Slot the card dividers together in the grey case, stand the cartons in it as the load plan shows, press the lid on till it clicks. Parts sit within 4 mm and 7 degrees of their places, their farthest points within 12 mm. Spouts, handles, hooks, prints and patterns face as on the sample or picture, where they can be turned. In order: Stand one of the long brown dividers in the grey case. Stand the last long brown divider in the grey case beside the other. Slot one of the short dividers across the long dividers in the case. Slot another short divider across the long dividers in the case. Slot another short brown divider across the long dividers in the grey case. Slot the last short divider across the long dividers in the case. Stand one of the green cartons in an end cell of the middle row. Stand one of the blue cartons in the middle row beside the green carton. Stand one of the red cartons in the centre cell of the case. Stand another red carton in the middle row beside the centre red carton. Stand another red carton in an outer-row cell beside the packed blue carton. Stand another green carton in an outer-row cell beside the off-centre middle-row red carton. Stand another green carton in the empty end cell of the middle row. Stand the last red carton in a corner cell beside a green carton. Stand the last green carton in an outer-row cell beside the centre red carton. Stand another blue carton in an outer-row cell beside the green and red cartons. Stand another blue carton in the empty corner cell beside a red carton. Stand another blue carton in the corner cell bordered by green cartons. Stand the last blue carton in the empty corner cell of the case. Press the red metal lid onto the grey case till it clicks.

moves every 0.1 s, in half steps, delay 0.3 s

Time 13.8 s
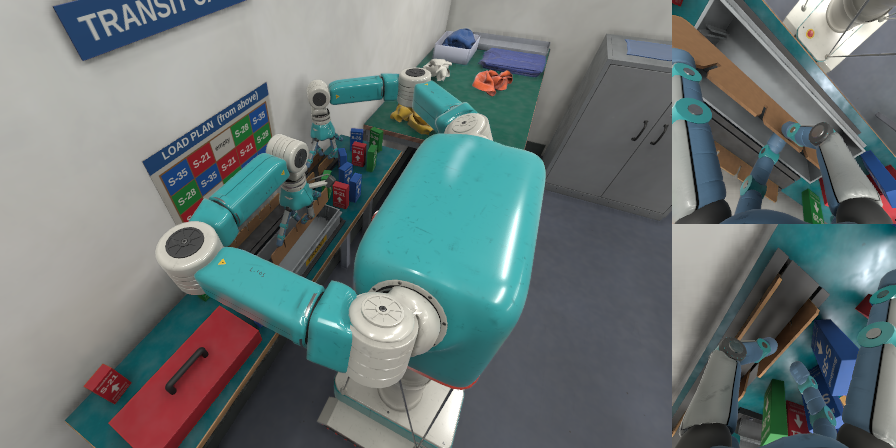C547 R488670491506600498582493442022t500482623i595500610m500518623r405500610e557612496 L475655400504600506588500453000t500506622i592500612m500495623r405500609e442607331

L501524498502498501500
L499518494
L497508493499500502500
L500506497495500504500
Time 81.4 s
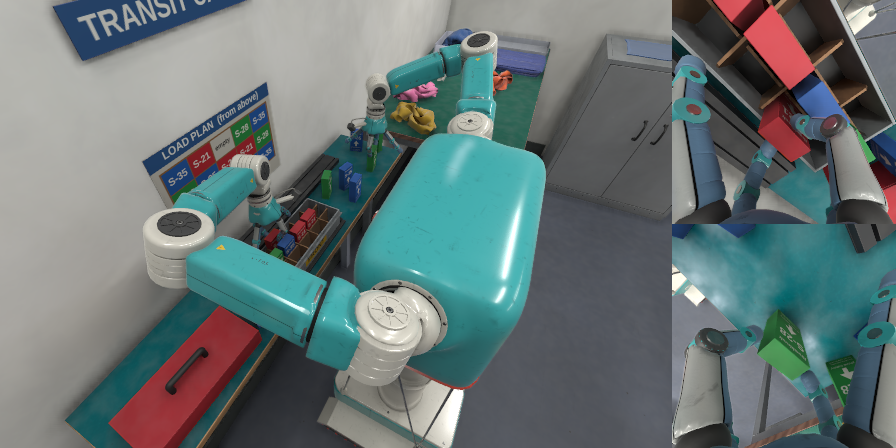C547 R530668495500600501532499595055t500465623i595500610m500534623r404500609e598589493 L455666395508600496592491463019t500517623i586500616m500484624r410500614e441596327

hold
Rt500503500m500496500 Lt500496498m500505498r499500499
Rt500504500m500495500 Lt500499499m500502499r499500500
Rt500504500m500495500 Lt500501500m500499500
Rt500504500m500495500 Lt500502500m500498500
Rt500504500m500495500 L501490498t500503500m500497500
R503496500t500504500m500495500 L501480498r501500501
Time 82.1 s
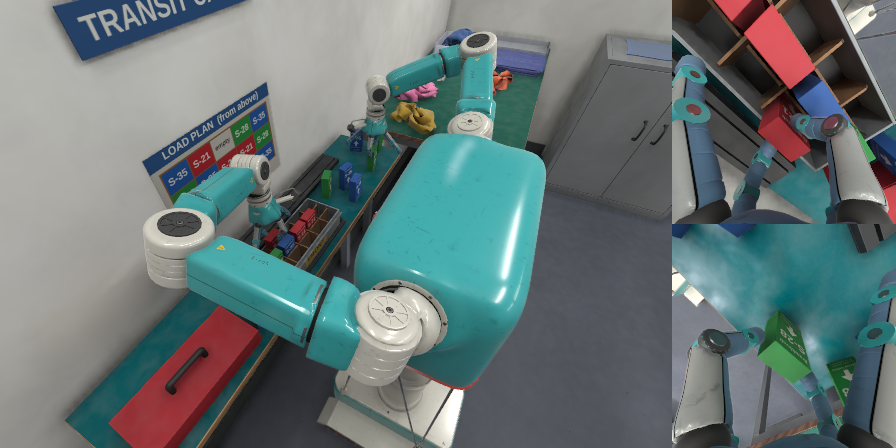C547 R530668495500600501533499595047t500469623i595500610m500530623r404500609e598589493 L455666395508600496592491463022t500518623i586500616m500483624r410500614e441596327

R503488500t500501500i501500499m500498499 L500458497t500501500i502500499m500497500r499500500
R501474498t500502499i499500501m500495498r502500502 L497446490499498502500t500499500i506500496r497500497e504462491
R501438498i498500502r503500503 L485460465495494504500i508500495m500499500r496500496e498464474
R497400493t500504499i497500502m500494499r504500503 L473482437491488509500i507500495r497500497e489478453
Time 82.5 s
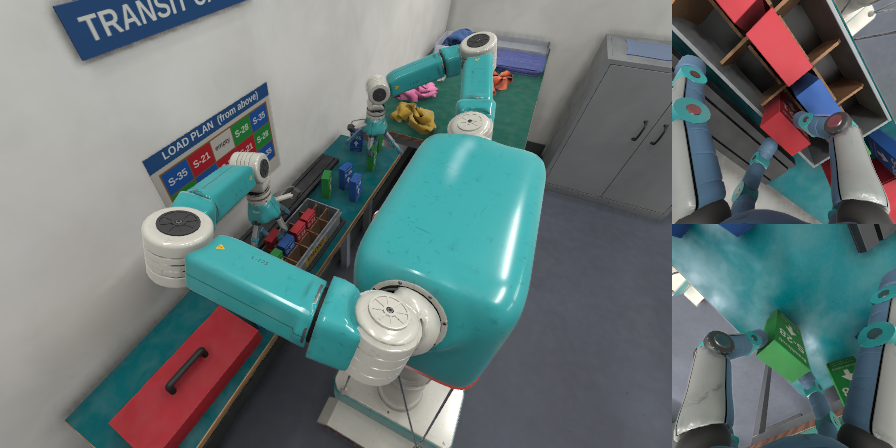C547 R530666495500600501533499595043t500471623i595500610m500528623r404500609e598589493 L455660395508600496592491463027t500521623i587500615m500480624r409500613e442594326

R482382473500502500500i497500502r503500503 L460494411489484512500i504500496r495500495e485480434
R464384450r503500502 L453498396486482512500i502500498
R442418423498504499500t500504499i496500503r504500503 L457500404488482511500i502500498
R427454402498506499500e413478512 L464506423490484510500
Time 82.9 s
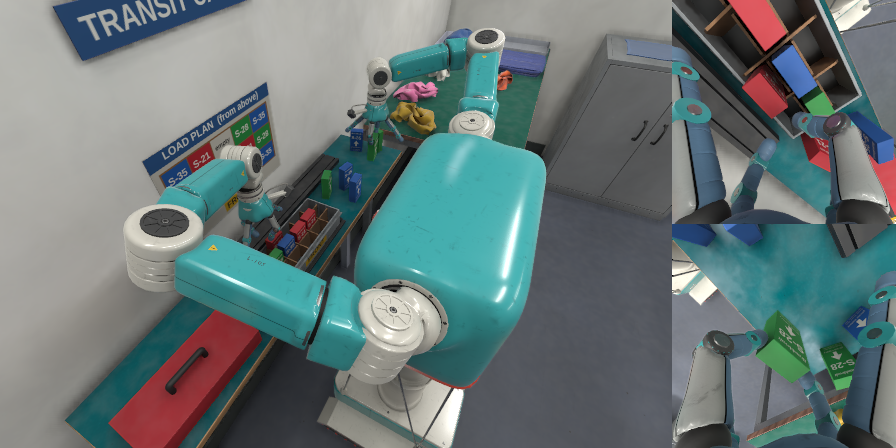C547 R527645491500600501534499594042t500471623i591500613m500527623r408500612e600586491 L448656379502600490596496472026t500520623i594500610m500480624r409500613e440587317

R420482395500506500500i496500503r504500502e397478508 L479516453493492507500r495500496
R418494394500506500500e387482501 L494522481
R418498394499506502500 L501514496r498500498
R420498395499506502500 L500504500500498500500r498500498
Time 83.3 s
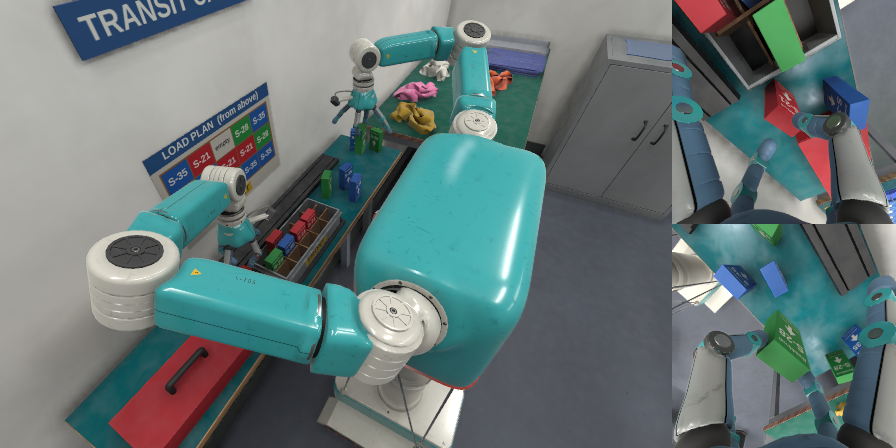C547 R511637470500600501537499593042t500471623i588500615m500527623r413500615e583581493 L441659365497599484598500481026t500520623i596500609m500480624r407500611e438585305

R421498393500506500500
R419496392500506500500e379486457
R418496394499506502500e385486444 L503496500
R421498396499506502500
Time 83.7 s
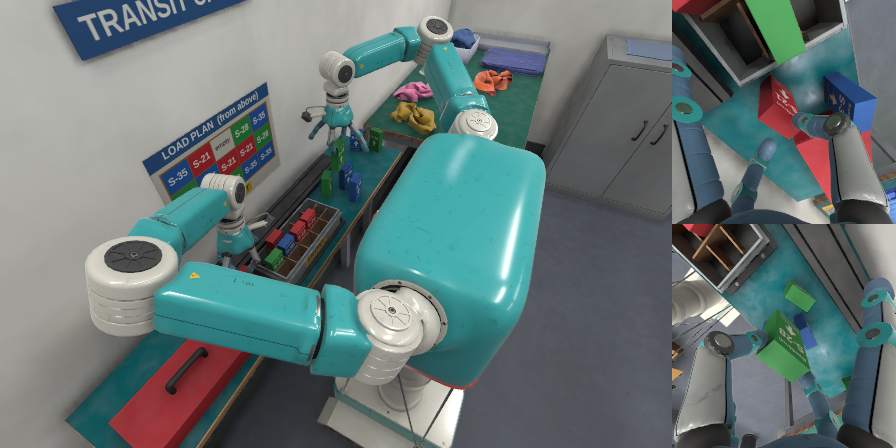C547 R493637447501600501541499591042t500471623i587500616m500527623r414500615e556579489 L441661365497599484598500482026t500520623i596500609m500480624r405500609e438586305

R430500405500506500500
R439508416500504503500
R455536439500502503500
R472560460500502500500
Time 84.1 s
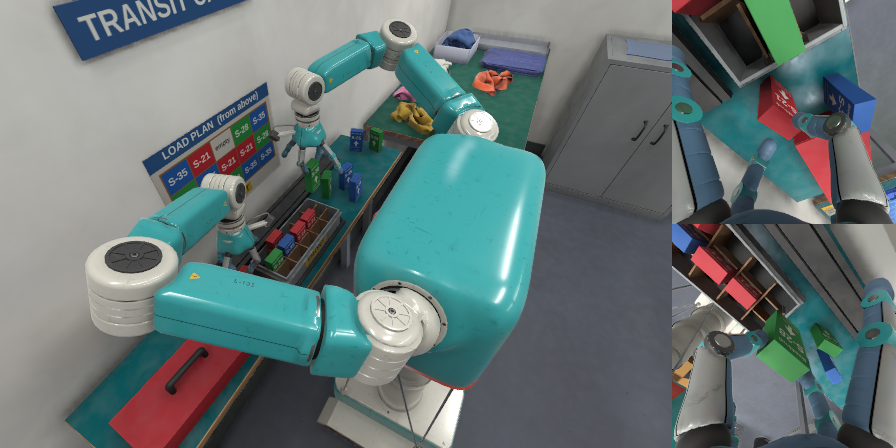C547 R476637425501600501545499589042t500471623i587500616m500527623r414500615e532577475 L441661365497599484598500482026t500520623i596500609m500480624r404500609e438586305

R487560481500502500500
R495544494
R503522500
hold
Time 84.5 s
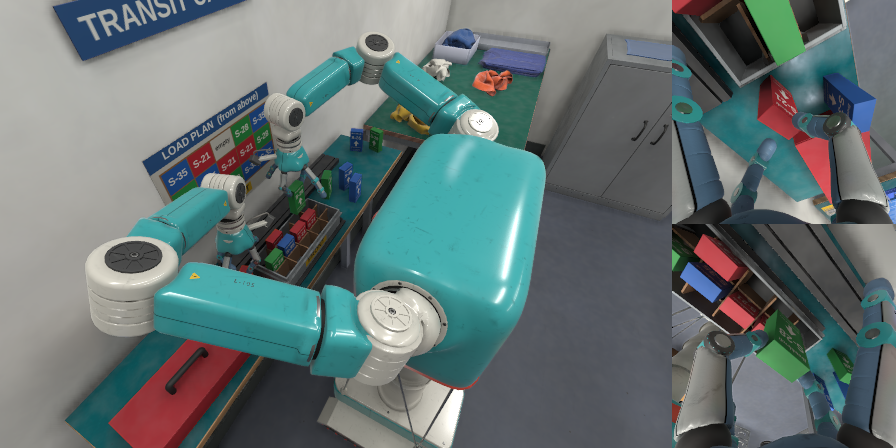C547 R471649418501600501547499588042t500471623i587500616m500527623r414500615e521583468 L441661365497599484598500482026t500520623i596500609m500480624r404500609e438586305

hold
hold
R503512500
R503530500
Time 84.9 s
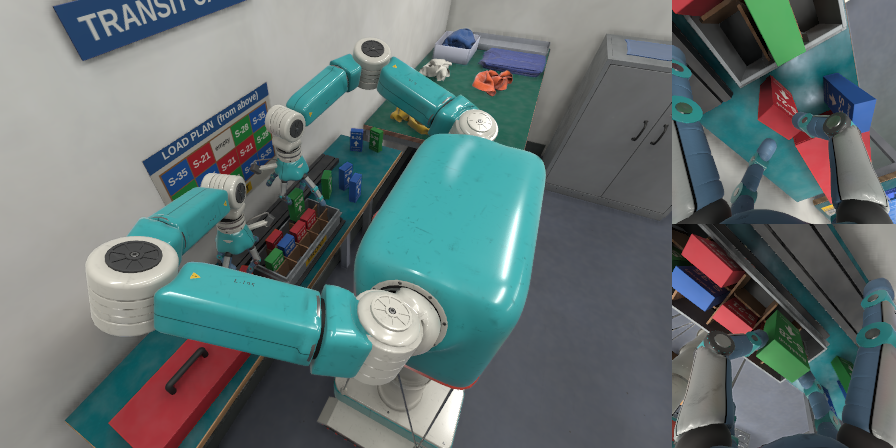C547 R471651418500600501547499588042t500471623i587500616m500527623r414500615e520584468 L441661365497599484598500482026t500520623i596500609m500480624r404500609e438586305

R501548498500498500500e491520499
R501558498
R501552498
R501538498
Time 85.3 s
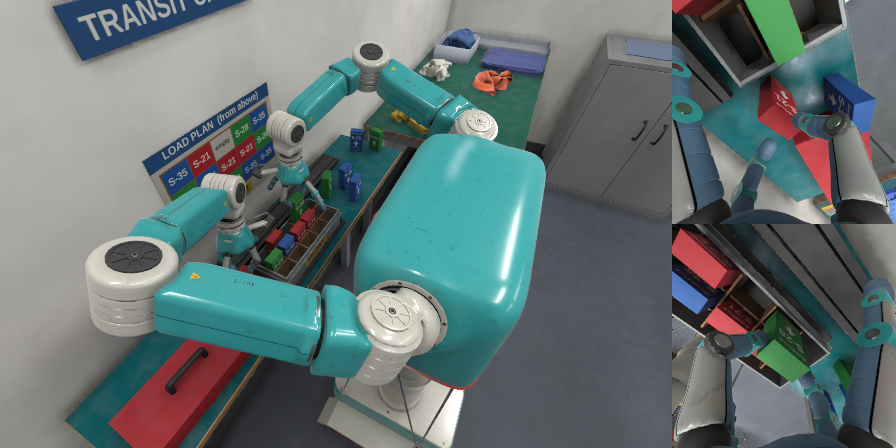C547 R471658418500600501546499589042t500471623i587500616m500527623r414500615e519587468 L441661365497599484598500482026t500520623i596500609m500480624r404500609e438586305

R501518498
hold
hold
Rt500503499m500496498
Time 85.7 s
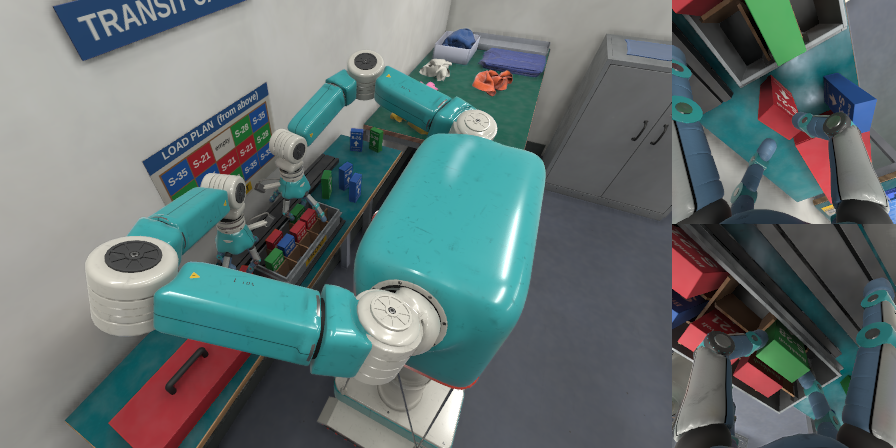C547 R471667417500600501546499589042t500471623i587500616m500527623r414500615e518592468 L441661365497599484598500482026t500520623i596500609m500480624r404500609e438586305

Rt500501500m500499500
Rt500499500m500501500
Rt500498500m500502500
R500486500t500497500m500503500
R502474501m500502500
R503456502500504500500t500499500i503500498m500503500r497500498
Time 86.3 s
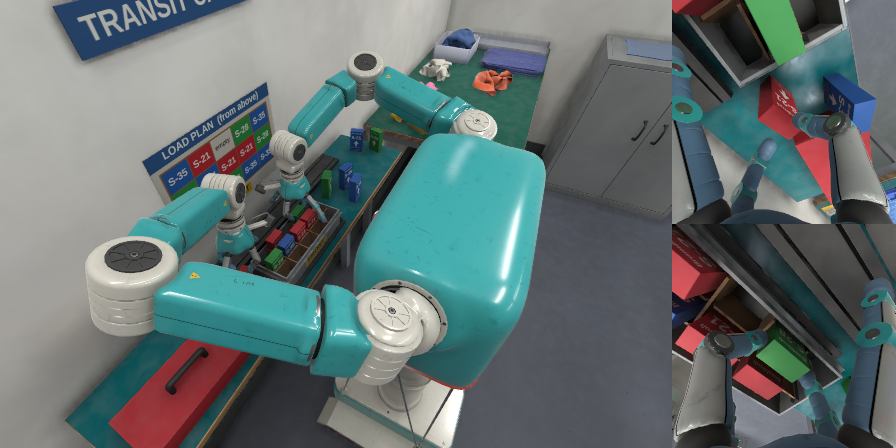C547 R471667417500600501546499589045t500470623i587500616m500528624r414500615e518592468 L441661365497599484598500482026t500520623i596500609m500480624r404500609e438586305

R509448509499510502500t500501500i506500496m500502500r495500497
R521462537494534501500i507500494r494500496
R533484567490560500500i506500495r495500496
R543496591488578499500r495500496
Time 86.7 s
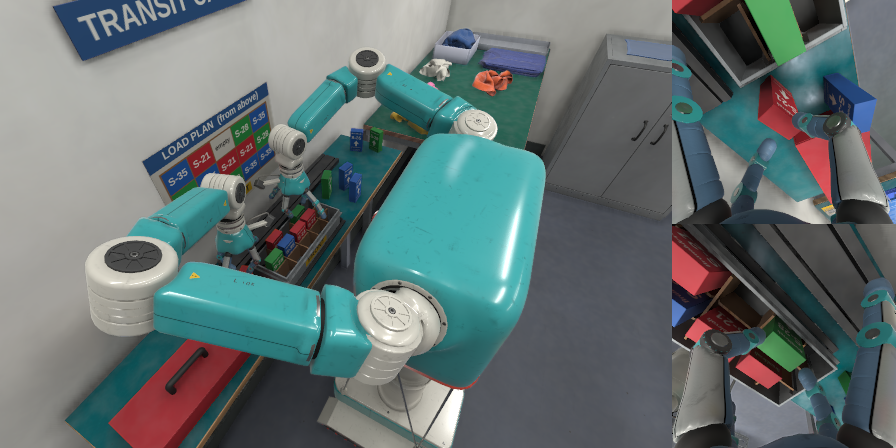C547 R471660418500600501548500588049t500468623i588500615m500531624r412500615e520588469 L441661365497599484598500482026t500520623i596500609m500480624r404500609e438586305

R550498603487588498500e593490565
R553498606486594495500i503500497e603496562
R552496603485592494500i503500497m500499500e601500551
R547502594486580492500r499500499
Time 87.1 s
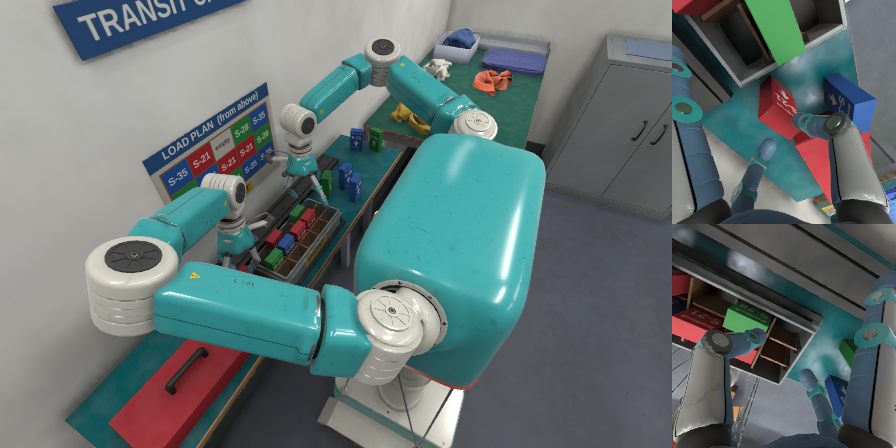C547 R479657437498600492588505548049t500469623i593500611m500532624r405500610e537586483 L441661365497599484598500482026t500520623i596500609m500480624r404500609e438586305

R538506575489566492500
R521516544495540494500
R507524517498516496500
R502516504
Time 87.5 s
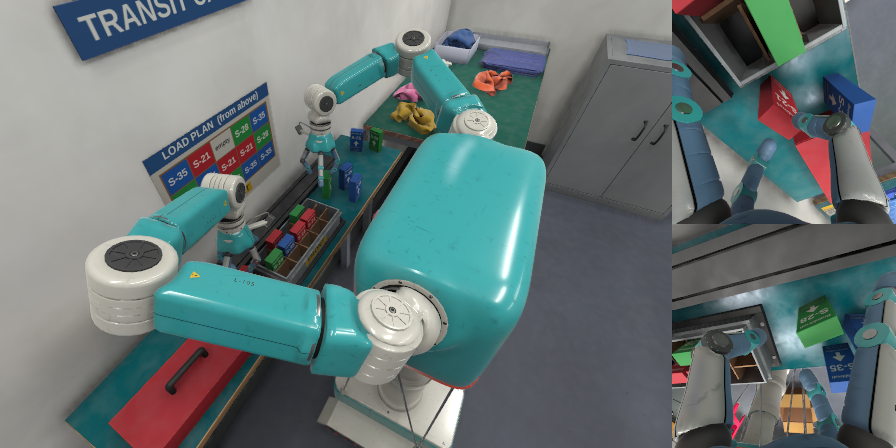C547 R489658457496599484599502488048t500469623i593500611m500531624r404500609e556587492 L441661365497599484598500482026t500520623i596500609m500480624r404500609e438586305

hold
hold
hold
R502510497t500504500m500495500
